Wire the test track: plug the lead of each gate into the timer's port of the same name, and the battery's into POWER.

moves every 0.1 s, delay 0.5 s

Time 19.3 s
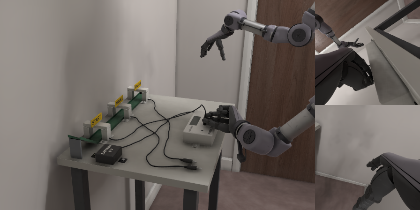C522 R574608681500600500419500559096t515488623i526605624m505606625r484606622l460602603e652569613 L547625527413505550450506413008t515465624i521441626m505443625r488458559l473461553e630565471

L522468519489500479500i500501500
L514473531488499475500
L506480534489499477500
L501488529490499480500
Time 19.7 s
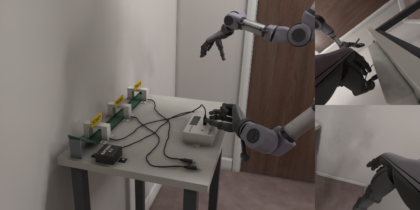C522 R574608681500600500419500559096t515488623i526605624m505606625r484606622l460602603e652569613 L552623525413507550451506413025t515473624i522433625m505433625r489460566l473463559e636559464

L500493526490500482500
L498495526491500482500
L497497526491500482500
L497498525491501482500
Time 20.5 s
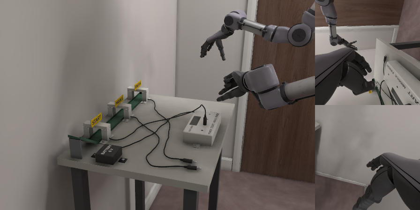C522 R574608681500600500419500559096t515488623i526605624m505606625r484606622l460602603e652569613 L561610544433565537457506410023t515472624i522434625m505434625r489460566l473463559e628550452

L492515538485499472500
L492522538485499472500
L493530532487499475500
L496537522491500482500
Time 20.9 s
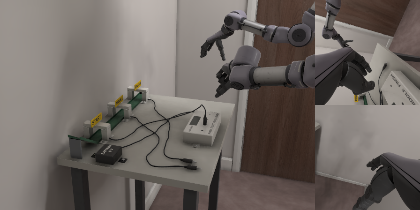C522 R574608681500600500419500559096t515488623i526605624m505606625r484606622l460602603e652569613 L560611556455586525458505409023t515472624i522434625m505434625r489460566l473463559e613560463

L499536510495500489500
L501529503
L500518500
hold
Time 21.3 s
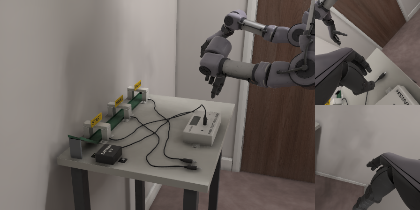C522 R574608681500600500419500559096t515488623i526605624m505606625r484606622l460602603e652569612 L558619570490599505461501408023t515472624i522434625m505434625r489460566l473463559e603572493

hold
hold
L500501500
L499505500499498500500
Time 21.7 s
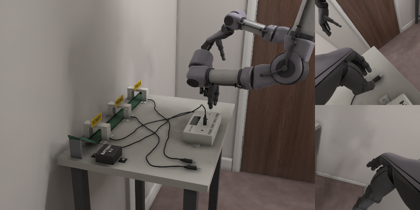C522 R574608681500600500419500559096t515488623i526605624m505606625r484606622l460602603e652569613 L558632574505600498461500408023t515472624i522434625m505434625r489460566l473463559e601573501

L499508499499496500500
L499510499
L500510499500497500500
L500508500
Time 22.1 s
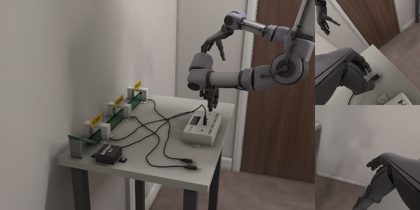C522 R574608681500600500419500559096t515488623i526605624m505606625r484606622l460602603e652569613 L558633574504600499461500408023t515472624i522434625m505434625r489460566l473463559e601573501

L500505500
L500503500
hold
L500500500
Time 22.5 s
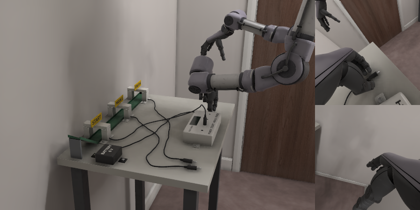C522 R574608681500600500419500559096t515488623i526605624m505606625r484606622l460602603e652569613 L558637573504600498466499406023t515472624i522434625m505434625r489460566l473463559e601573502

hold
hold
L500501500
L500502500
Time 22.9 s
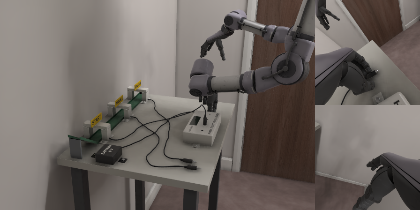C522 R574608681500600500419500559096t515488623i526605624m505606625r484606622l460602603e652569613 L558638574504600498466499406023t515472624i522434625m505435625r489460566l473463559e601573502

hold
L500502500
Lm500499501
hold
Lt500499500i500501500m500500501
Lt500495500i500504500m500504501
L501502501
Li500504500m500504500
Lt500496500i500504500m500505500
L500502499t500496500i500504500
Lt500496500i500505500m500504500
Lt500495500i500505500m500504500
Lt499500500i500499500m500504500
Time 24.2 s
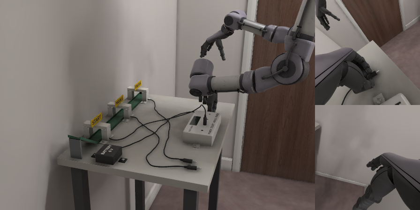C522 R574608681500600500419500559096t515488623i526605624m505606625r484606622l460602603e652569613 L558638574504600498466500406015t515468624i522438625m505439625r489460566l473463559e602573502

Lt500498499i500501499m500500501
Lt500491497i500505498m500502498r500500499
Lt501484495i499509497m500504497r500500497l500500498
Lt502481494i499511497m500507497
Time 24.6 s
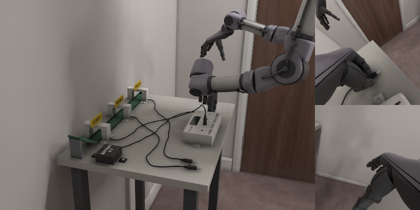C522 R574608681500600500419500559096t515488623i526605624m505606625r484606622l460602603e652569613 L558638574504600498466499406009t515466625i521442626m505443625r489460566l473463559e601573502

Li499510497m500507497r500500497l500500497
L501501500r500500497
L501500500t502482494l500500498
L501498500r500500497l500500498
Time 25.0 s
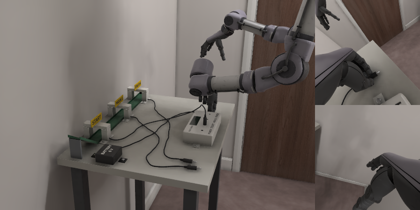C522 R574608681500600500419500559096t515488623i526605624m505606625r484606622l460602603e652569613 L558638574504600498466499406007t515465624i521442625m505444625r489460565l473463559e601573502

L500495500
L500492500i499511496r500499497l500499498
L500488500
L500485500r500499498l500499498
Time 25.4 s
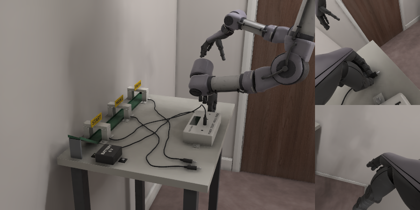C522 R574608681500600500419500559096t515488623i526605624m505606625r484606622l460602603e652569613 L558638574504600498466499406006t515464624i521442626m505445625r489460561l473463556e601573502

L500485500
L500486499
L500491500r500499499l500499499
hold
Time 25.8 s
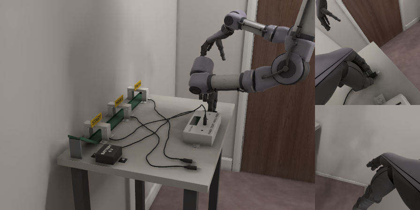C522 R574608681500600500419500559096t515488623i526605624m505606625r484606622l460602603e652569613 L558635574504600498466499406006t515464624i521442626m505445625r488459558l473462554e602573501

hold
hold
L500489498501501502500
L501478496503501506500
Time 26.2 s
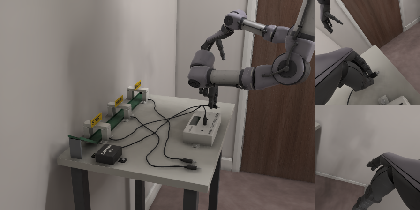C522 R574608681500600500419500559096t515488623i526605624m505606625r484606622l460602603e652569613 L558629574504600498466499406006t515464624i521442626m505445625r488458557l473461552e601573500

L502468490505501511500
L503465483507501516500
L504466475509502520500
L505471469510503522500
L505477465511503523500
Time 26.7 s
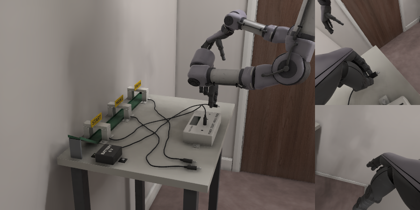C522 R574608681500600500419500559096t515488623i526605624m505606625r484606622l460602603e652569613 L558626574502600499466500406006t515464624i521442626m505445625r488458556l472460552e602573497

L504482464512503524500
L503486464512503524500
L502489464511503523500
L499493468509502520500
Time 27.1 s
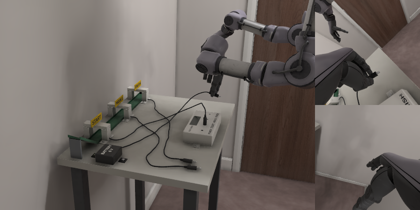C522 R574608681500600500419500559096t515488623i526605624m505606625r484606622l460602603e652569613 L558613566478597510464501407006t515464624i521442626m505445625r488458556l472460552e607567476

L497497472508502518500
L496499475507501516500
L496500474507501516500
L494501473506501516500
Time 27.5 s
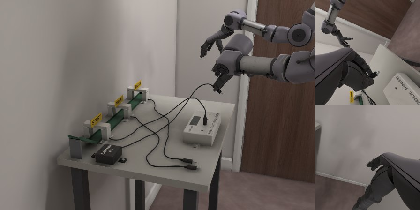C522 R574608681500600500419500559096t515488623i526605624m505606625r484606622l460602603e652569613 L559605553449582526459503409006t515464624i521442626m505445625r488458556l472460552e612549451

L493502474506500516500
L490504471507500517500
L488507466508501520500
L484510463509501521500
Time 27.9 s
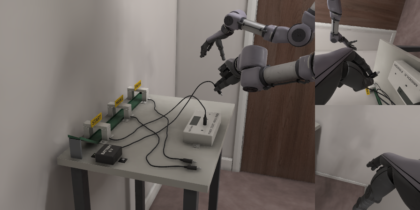C522 R574608681500600500419500559096t515488623i526605624m505606625r484606622l460602603e652569613 L557602542433565537455504411006t515464624i521442626m505445625r488458556l472460552e623542444

L481513464508500519500
L481514468507500516500
L486513477504500510500
L491510486
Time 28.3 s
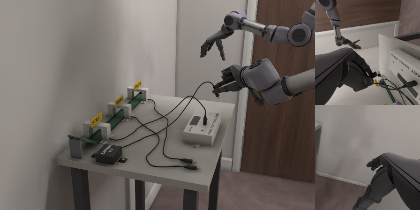C522 R574608681500600500419500559096t515488623i526605624m505606625r484606622l460602603e652569613 L554602531422544544452503412006t515464624i521442626m505445625r488458556l472460552e631540443

L496506494
hold
hold
L500500500
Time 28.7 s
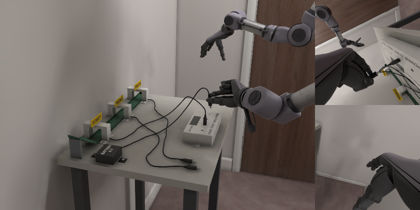C522 R574608681500600500419500559096t515488623i526605624m505606625r484606622l460602603e652569613 L547605518415519549450501414006t515464624i521442626m505445625r488458556l472460552e629543446

hold
hold
hold
hold
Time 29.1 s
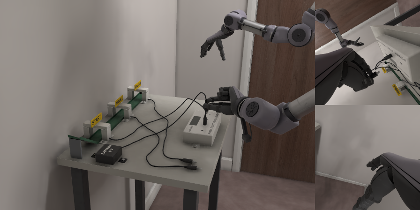C522 R574608681500600500419500559096t515488623i526605624m505606625r484606622l460602603e652569613 L545607516415517549450500413006t515464624i521442626m505445625r488458556l472460552e629544446

L500507500502500503500
L501514499503500505500
L501522500504499505500
L499525500504499505500
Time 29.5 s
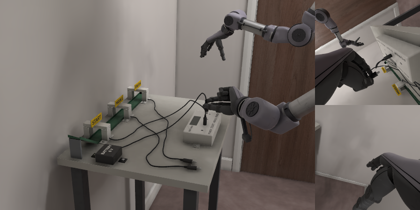C522 R574608681500600500419500559096t515488623i526605624m505606625r484606622l460602603e652569613 L545607516415517549450500413006t515464624i521442626m505445625r488458556l472460552e629544446

L496525501504500505500
L493521503
L493516503501500501500
L496511501
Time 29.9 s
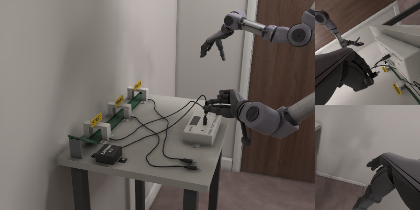C522 R574608681500600500419500559096t515488623i526605624m505606625r484606622l460602603e652569613 L545611515414512549450500413006t515464624i521442626m505445625r488458556l472460552e630550452

L499508500500500500500
L500506499
L500505500
L500504499
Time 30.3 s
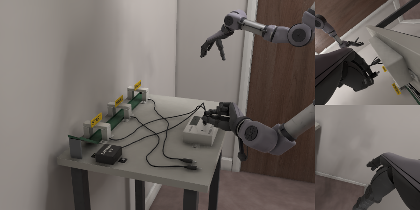C522 R574608681500600500419500559096t515488623i526605624m505606625r484606622l460602603e652569613 L544620516413505550450502413006t515464624i521442626m505445625r488458556l472460552e627559462

hold
hold
hold
L501502499t503475490i499514495m500511495l500499499
